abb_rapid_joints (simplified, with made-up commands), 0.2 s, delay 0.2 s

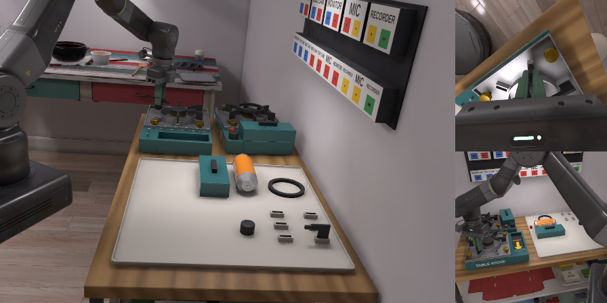R joints -3 54 63 3 63 -89, 677 -24 100, 0 5 -100, 100 1 0, 5. Torso joints 439. Base. Camera -517 -817 532, 85 37 -39, 43 -90 10
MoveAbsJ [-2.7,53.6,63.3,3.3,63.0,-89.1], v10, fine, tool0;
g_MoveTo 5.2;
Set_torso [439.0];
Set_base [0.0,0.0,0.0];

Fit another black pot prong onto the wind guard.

MoveAbsJ [-2.7,54.4,64.2,3.6,61.0,-89.4], v20, fine, tool0;
g_MoveTo 0.2;
